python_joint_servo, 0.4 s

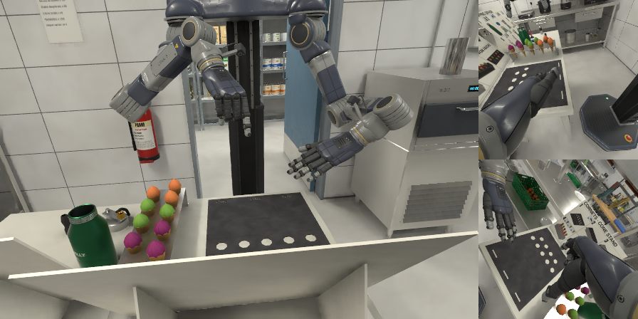R joints 37 57 -65 115 46 -91 27, 455 -74 255, 0 0 -100, 87 50 0, 72, tips 15 -12 123, 15 105 124, 6 44 74, -10 40 66, -22 39 60. L joints 46 33 -48 77 71 -107 -54, 394 172 96, -44 -14 -89, -25 97 -3, 28, tips 55 -104 74, 26 -141 101, 5 -154 102, -18 -145 97, -39 -121 88. Torso joints 692. Base. Camera 1067 -94 434, -91 4 -40, 7 100 -4
right.servo_j([0.644, 0.993, -1.140, 2.006, 0.809, -1.586, 0.475])
right.gripper.move(0.072)
right.move_thumb(0.015, -0.012, 0.123)
right.move_index(0.015, 0.105, 0.124)
right.move_middle(0.006, 0.044, 0.074)
right.move_ring(-0.010, 0.040, 0.066)
right.move_little(-0.022, 0.039, 0.060)
left.servo_j([0.800, 0.570, -0.834, 1.349, 1.235, -1.874, -0.937])
left.gripper.move(0.028)
left.move_thumb(0.055, -0.104, 0.074)
left.move_index(0.026, -0.141, 0.101)
left.move_middle(0.005, -0.154, 0.102)
left.move_ring(-0.018, -0.145, 0.097)
left.move_little(-0.039, -0.121, 0.088)
torso.move(0.692)
base.move(0.000, 0.000, 0.000)

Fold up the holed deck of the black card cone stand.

right.servo_j([0.529, 0.989, -1.159, 1.840, 0.741, -1.486, 0.466])
right.gripper.move(0.047)
right.move_thumb(0.015, 0.004, 0.123)
right.move_index(0.015, 0.082, 0.114)
right.move_middle(0.006, 0.043, 0.074)
right.move_little(-0.021, 0.038, 0.060)
left.servo_j([0.798, 0.537, -0.849, 1.262, 1.189, -1.815, -1.034])
left.move_thumb(0.056, -0.104, 0.074)
left.move_index(0.027, -0.143, 0.098)
left.move_middle(0.005, -0.153, 0.102)
left.move_little(-0.040, -0.122, 0.085)
